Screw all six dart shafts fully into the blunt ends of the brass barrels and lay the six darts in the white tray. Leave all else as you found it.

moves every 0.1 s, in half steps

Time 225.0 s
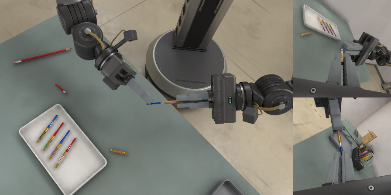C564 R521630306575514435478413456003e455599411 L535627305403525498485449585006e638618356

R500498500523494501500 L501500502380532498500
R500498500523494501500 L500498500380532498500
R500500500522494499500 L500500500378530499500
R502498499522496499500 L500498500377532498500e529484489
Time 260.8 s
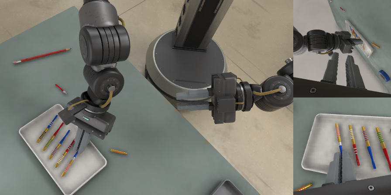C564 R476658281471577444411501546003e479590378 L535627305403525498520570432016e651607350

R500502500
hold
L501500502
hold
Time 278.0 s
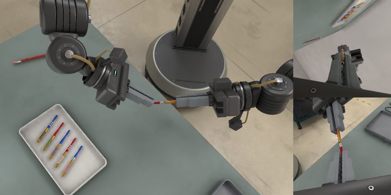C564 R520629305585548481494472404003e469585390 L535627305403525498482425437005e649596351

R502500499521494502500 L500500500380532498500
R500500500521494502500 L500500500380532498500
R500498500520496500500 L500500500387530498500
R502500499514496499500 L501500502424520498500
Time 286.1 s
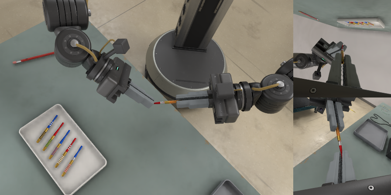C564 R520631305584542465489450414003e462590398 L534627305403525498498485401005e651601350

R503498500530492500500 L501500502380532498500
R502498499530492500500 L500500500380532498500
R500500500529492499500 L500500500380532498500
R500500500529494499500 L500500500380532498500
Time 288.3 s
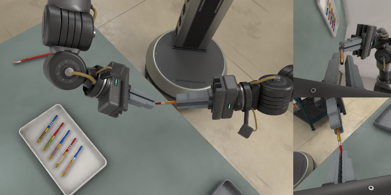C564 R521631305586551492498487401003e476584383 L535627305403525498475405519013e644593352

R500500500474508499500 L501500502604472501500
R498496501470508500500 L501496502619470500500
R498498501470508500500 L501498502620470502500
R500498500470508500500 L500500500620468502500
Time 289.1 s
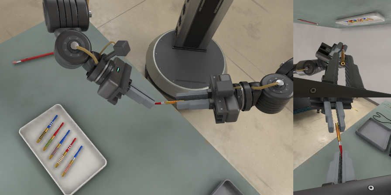C564 R521631304583542464488449415003e463590398 L535627305403525498499489401013e651600350

R500498500470508500500 L500498500620470502500
R498500501470508500500 L500500500620470502500
R500498500470508500500e483518527 L500500500620468502500
R501500502470508500500 L502500499622468501500
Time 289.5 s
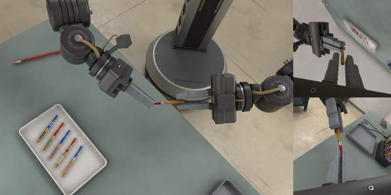C564 R521631304581533452484433427003e459594404 L535627305403525498518564425013e651605350

R500500500470508500500 L501500502619470500500
R500500500469508498500 L500500503620470502500
R500500500469508498500 L498500501619470500500
R501500502470508500500 L500500500622468501500
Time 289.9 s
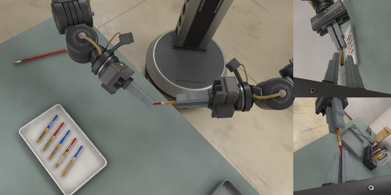C564 R521631304579521442480420443003e456598408 L534627305403525499525597499013e649611351

R500498500470508500500 L502498499622468501500
R500498500470508500500 L501498502620468502500
R500498500470508500500 L500498500620470502500
R500500500470508500500 L500502500620470502500
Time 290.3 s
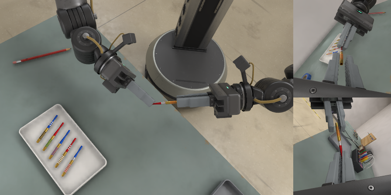C564 R521630304575509435478411461003e455603410 L535627305403525498515566574013e646615352

R500500500470508500500 L500500500620470502500
R501500502470506500500e504522495 L500500500619470500500
R501500502474506499500 L500498500596476499500
L501500502554486500500
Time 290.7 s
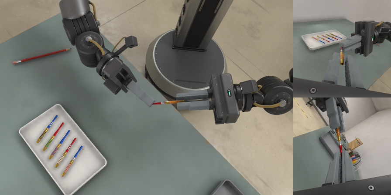C564 R521631304573498431476405478003e455607410 L535627305403525498500506600013e641617354

hold
hold
L500498500498500501487
R500498500
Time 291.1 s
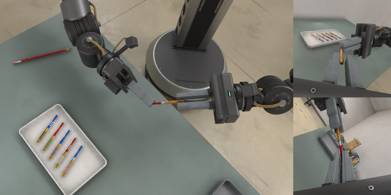C564 R521631304572496431476405480003e455607410 L535627305403525498498498600011e641618354

hold
hold
hold
hold
R500500500507498500500 L501498502476508498500
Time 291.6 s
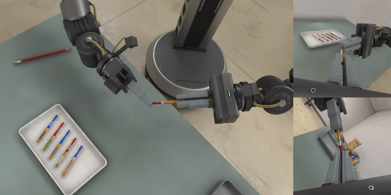C564 R521631304572496431476405480003e455607410 L535627305403525498498499600005e641618354

R500500500517496500500 L500498500432518498500
R502500499526494501500 L500498500396528499500
R503500500530494500500 L501500502381530500500
R503500500530492500500 L501498502380532498500
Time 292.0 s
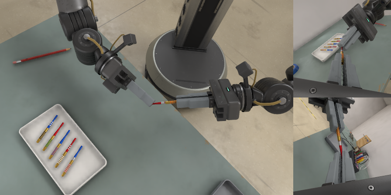C564 R521631304575508435477410463003e455604410 L535627305403524498514561578005e644616353

R500500500530492500500 L501500502379530497500
R500500500530492500500 L500500500380530498500
R500500500530494500500 L500500500380530498500
R502500499530494500500 L503498500380532498500
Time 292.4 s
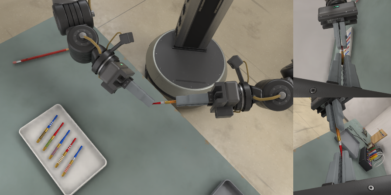C564 R521631304579521442480419444003e456600409 L534627305403525498525597506005e648613351

R503500500530492500500 L503498500379532497500
R500500500530492500500 L500500500380532498500
R500500500530494500500 L500498500378532499500
R502500499530494500500 L500500500381530500500
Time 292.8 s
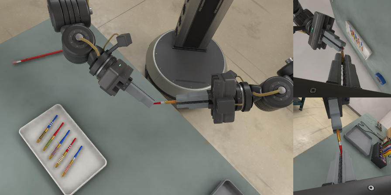C564 R521631304581532451484432428003e458595405 L534627305403525498519568429005e650607350

R503500500530492500500 L501498502378532499500
R503500500530492500500 L501500502380532498500
R502500499530492500500 L501500502380532498500
R500500500530494500500 L500500500380532498500
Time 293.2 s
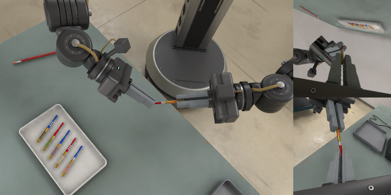C564 R521631305584541464488448415003e461591400 L535627305403525498501495400006e651602350

R500498500530494500500 L500500500380532498500
R500498500530494500500 L500498500380532498500
R502500499530492500500 L500500500380532498500
R502500499529492499500 L502500499380532498500
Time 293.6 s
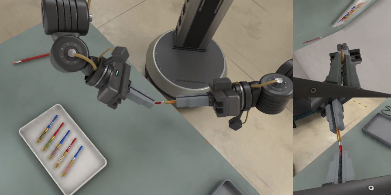C564 R521631305585547477493467406003e466587393 L534627305403525498482425437006e649597351

R502500499529492499500 L502500499380532498500
R501500502530492500500 L501500502380532498500
R501500502530492500500 L501500502380532498500e473480510
R501500502523494501500 L501500502403526499500
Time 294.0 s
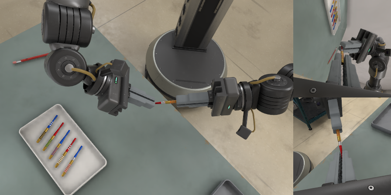C564 R521631305586551491498486401003e474584385 L535627305403525498475404515006e645593352

L500498500447514499500
R500500500504500499500
hold
hold
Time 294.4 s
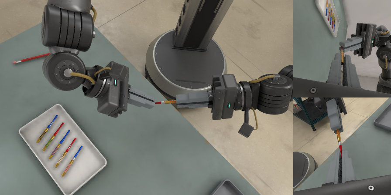C564 R521631305586551493499489401003e476584382 L534627305403526498475408529006e643592353

L502500499501500502510
L502500499501500502507
hold
hold
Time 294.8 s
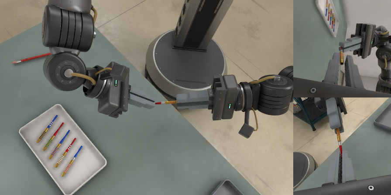C564 R521631305586551493499489401003e476584382 L535627305403525498475407528013e644592353

R500498500498500501500 L500500503507498500500
R500498500488502501500 L501500502544488500500
R500498500480506500500 L500500500587478501500
R500498500473508500500 L500498500613470502500
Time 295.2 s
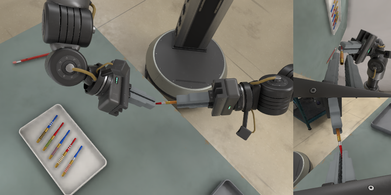C564 R521631305585550487496481402003e474585385 L535627305403525499475404491013e645593352

R500498500472508498500 L500500503622468501500
R500498500472506498500 L501498502622468501500
R500500500472508498500 L503500500621468503500
R500500500473508500500 L502500499620468502500
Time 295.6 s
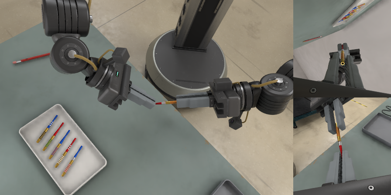C564 R521631304585546474492463408003e467587392 L535627305403525498487442420013e649597351

R498500501473508500500 L500500500620470502500
R498498501473506500500e476512532 L500498500620470502500
R500498500472506498500 L500500500620468502500
R503498500472508498500 L500498500622468501500
